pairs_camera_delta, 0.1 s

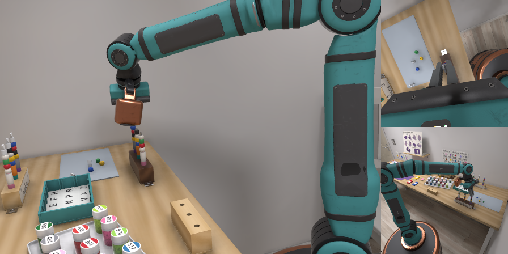R -180 -20 1022, -2 82 57, 98 -10 18, 11. Base. Camera 379, -6 -97 -25

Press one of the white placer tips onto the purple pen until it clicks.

position x=+0 y=-4 z=+0 rotation rx=-0.2 ry=+0.1 rz=-0.1 grip=-11 | base forward=+0 left=+0 turn_left=+0.0
